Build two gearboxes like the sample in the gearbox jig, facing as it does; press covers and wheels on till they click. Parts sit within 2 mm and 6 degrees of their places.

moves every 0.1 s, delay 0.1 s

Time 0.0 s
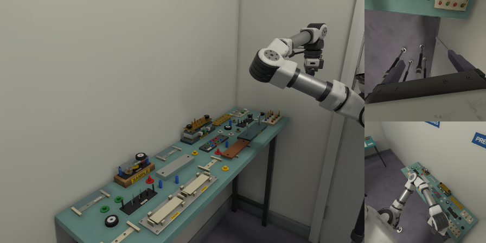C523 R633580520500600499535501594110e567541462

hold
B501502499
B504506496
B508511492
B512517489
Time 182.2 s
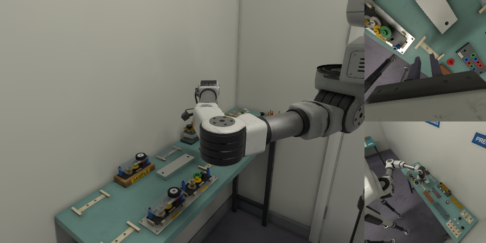C523 R521618463500600500482500598024e514561375

R519505540500526500500e487506542
R518508538500525500500
R515514533500522500500
R512518527501518500500
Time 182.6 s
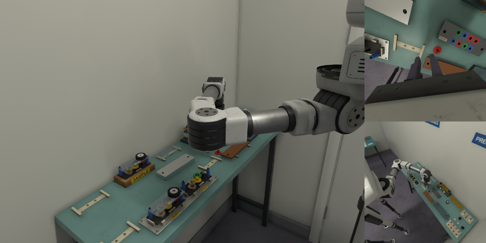C523 R528621479500600499519501598024e510563392

R507518517501511500500
R503515507501505500500
R501509502
R500503500500500500500
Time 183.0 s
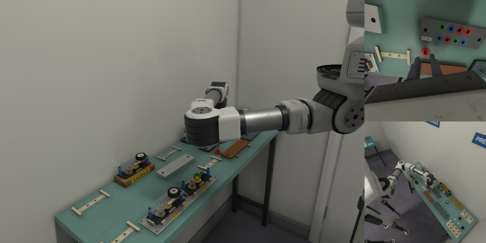C523 R531628485500600500533500594024e509566397

R500500500
hold
R500501500
R500504499
R500508499
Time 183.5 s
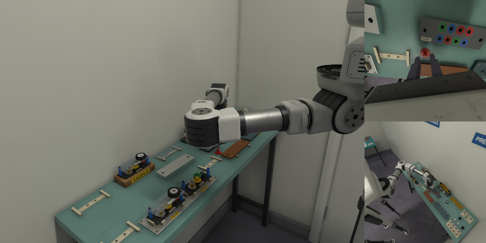C523 R531628485500600500533500595024e509566397

R500512500
R500514500
R500513500
R500510500
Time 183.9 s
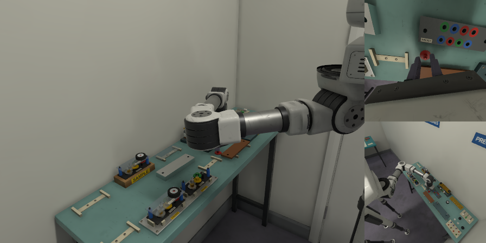C523 R531633484500600500533500595024e509569397

R500506500
hold
hold
R500499500500500500476
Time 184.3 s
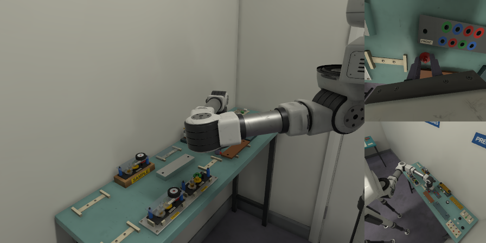C523 R531635484500600500533500595024e510570397

hold
R500500500
hold
hold
hold
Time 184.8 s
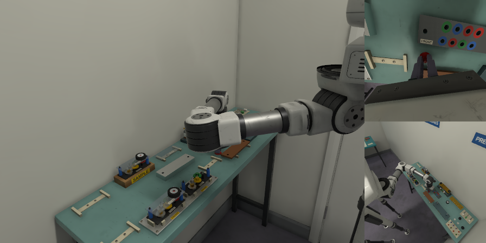C523 R531635484500600500533500595011e510569397

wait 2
R500493500
R500485499500499500500
R498474495500497500500
R496467489500493500500e501488488
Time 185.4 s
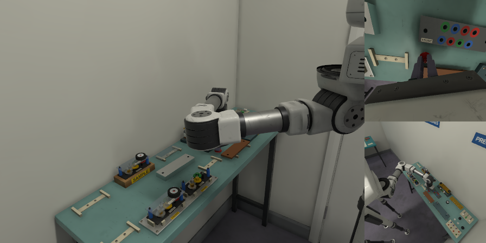C523 R531629484500600500531500595011e509566396

R492465480500486500500
R489468472500481500500
R487474465500477500500
R486480462500474500500
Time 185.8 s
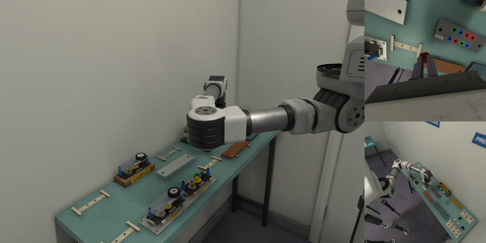C523 R527616473500600500506500600011e511561384

R485486461500473499500
R485490460500473499500
R484493460499472500500
R484495460499472500500
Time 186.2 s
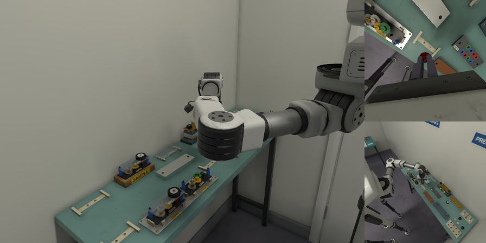C523 R520611456500600500466500594010e518558366

R484496460500472500500
R485498460500473500500
R486500463500475500500
R488502468499479500500
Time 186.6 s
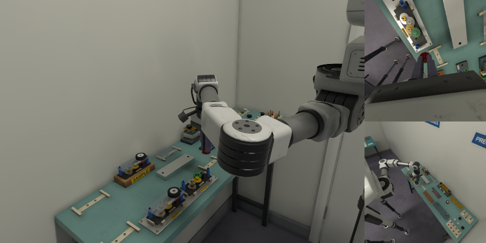C523 R514610440500600500433500574010e528557351

R491505478499485500500
R495507488500491500500
R498506495
hold
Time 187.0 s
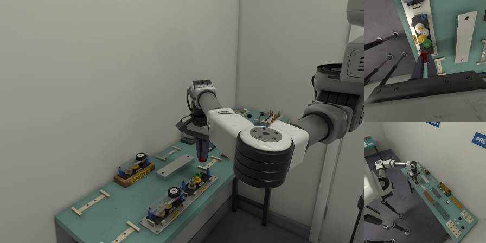C523 R511612434500600500422500563010e532558346

hold
hold
R500510501
R500520501
R500521500
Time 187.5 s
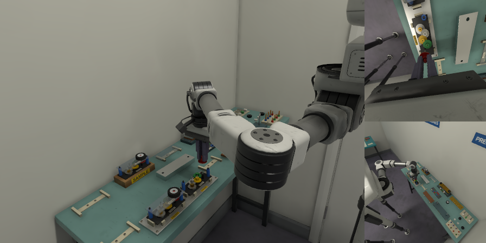C523 R511615434500600500422500563010e532560346

R500515500
R500510500e500509500
R500507500
R500506500
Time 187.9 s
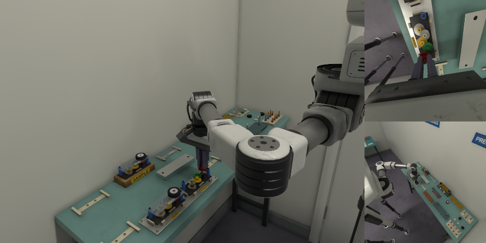C523 R511621434500600500423500563010e532564345

R500504500
R500505500
R500504500
hold
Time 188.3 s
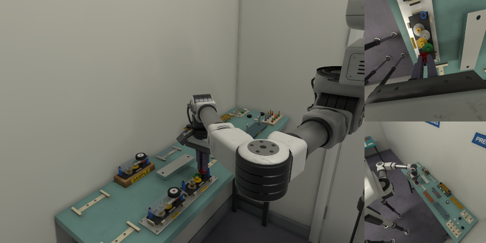C523 R511623434500600500423500563010e532565345

hold
hold
R500504500
R500507500500500500510
R500505500500500500508
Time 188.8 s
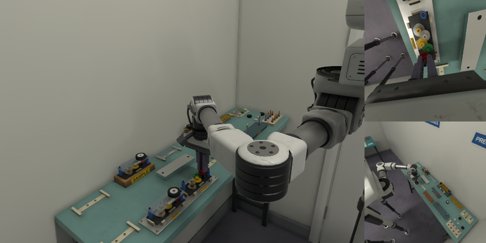C523 R511625434500600500423500563010e532565345

hold
hold
hold
hold
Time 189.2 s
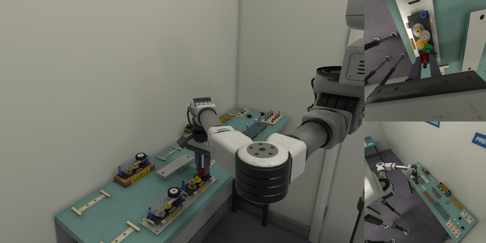C523 R511625434500600500423500563018e532566345

hold
hold
R500494500
R500487500
R499477502
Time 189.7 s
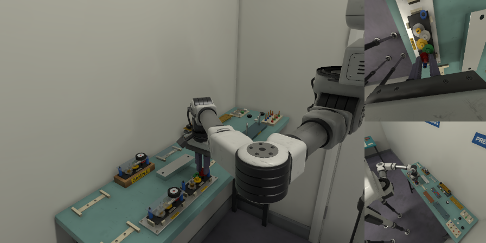C523 R511624434500600500423500563018e532564345

R496472507500500500540
R487478521500500500540
R478490535500500500540
R474497543500500500540
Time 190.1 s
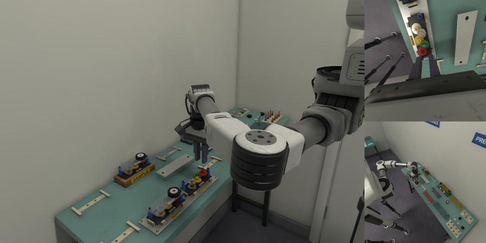C523 R508615439500600500423500563023e526559353

R473499544500500500540
R473500544500500500539
R473501544e479504545
R473503544e482503546
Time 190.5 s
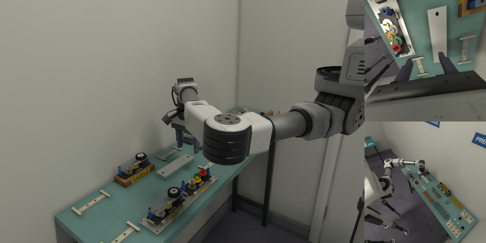C523 R497614458501600500422501563080e515559372

R474506543e485502546
R474510542e488506544
R475514540e490509543
R480522533e494509535
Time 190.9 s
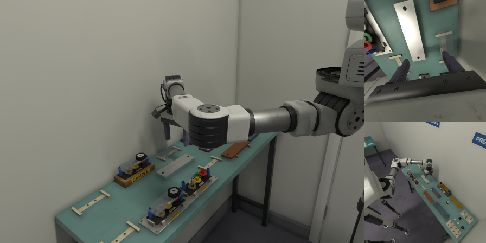C523 R486617476501600500423501563083e510561391

R485526523e497512525
R491524512
R496517505
R499509501
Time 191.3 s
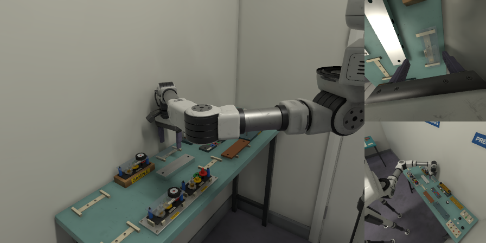C523 R480626484500600500423501563083e509565399

R500503500
R500500500500499500500
hold
R500500500
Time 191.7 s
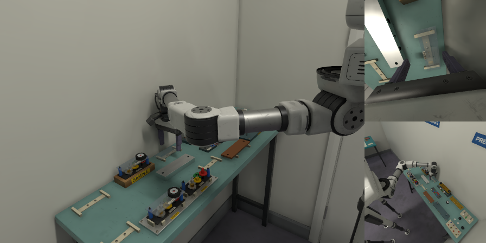C523 R480628484500600500422500563083e509566399

hold
R500504500
R500508500
R500513500
R500514500
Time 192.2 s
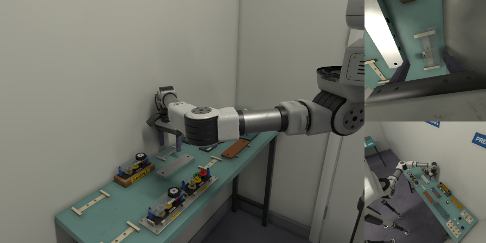C523 R480630484500600500422500563083e509567399

R500513500
R500511500
hold
hold
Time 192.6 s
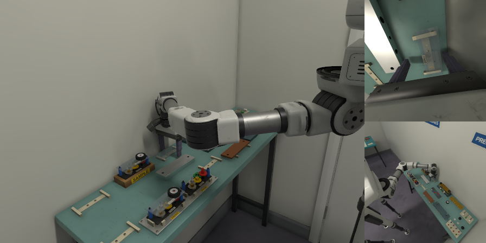C523 R480635484500600500422501563083e509569399

hold
R499500500500500500460
R499500500500500500460
R500500500500500500460
R500500500500500500460
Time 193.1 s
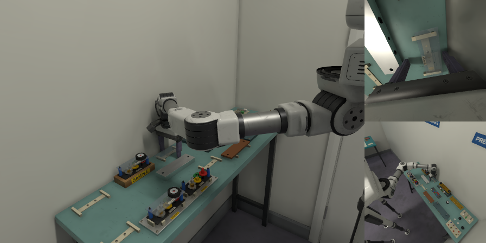C523 R480635484500600500422500563073e509569399

R500500499500500500460
R500500500500500500460
R500500500500500500490
R500500500500500500490
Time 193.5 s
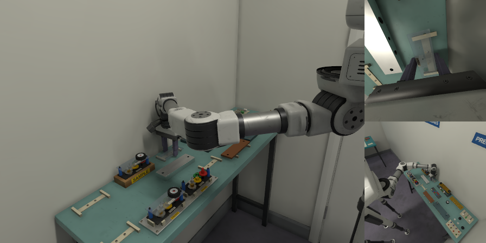C523 R480635484500600500422500563045e509569399

R500500500500500500490
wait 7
R500493499
R501485498
R504475491
R508469483
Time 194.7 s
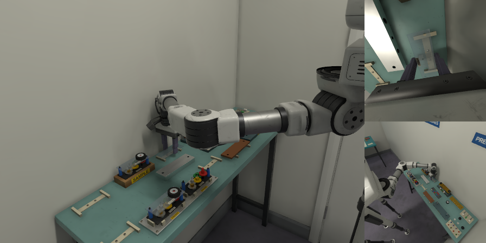C523 R481630483500600500422500563045e509566397

R514470470
R518475460500500500500
R521483453
R522489450
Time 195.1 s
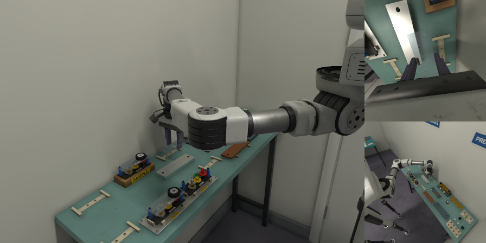C523 R488619468499600500422499563045e512561380

R523494449
R523496449e522501452
R523498449e526504451
R523500450
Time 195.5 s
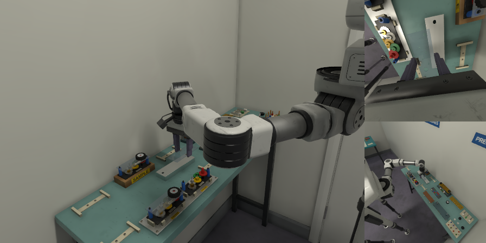C523 R497617447500600500422500563045e522560359

R521501454
R518504460499500499500
R512506472
R507508484
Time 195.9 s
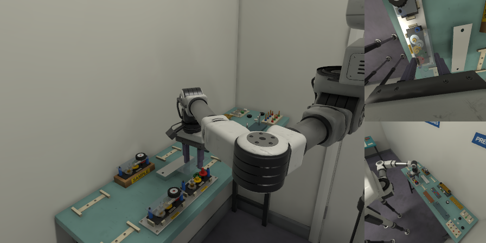C523 R505618430500600500422500563045e533561344

R503506493
hold
hold
hold
R500505500
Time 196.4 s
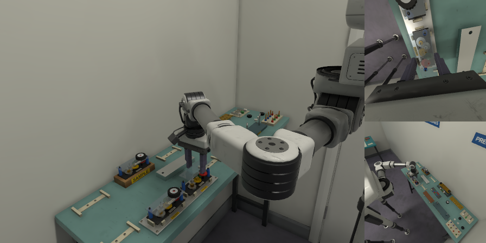C523 R505619428500600500422501563045e534562343

R500510500
R500511500
R500508500
R500506500
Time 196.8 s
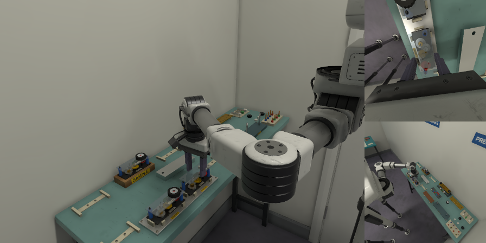C523 R505623428501600500422501563045e534564343

R500505500
R500504500
R500504500
hold
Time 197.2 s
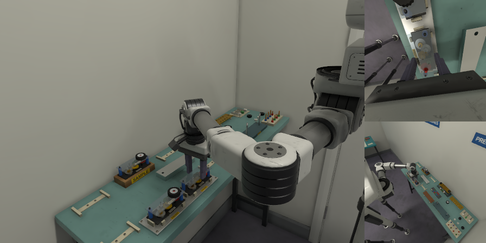C523 R506625428500600500422501563045e534564343

hold
R500503500
R500505500
R500508500
R500512500
R500515500
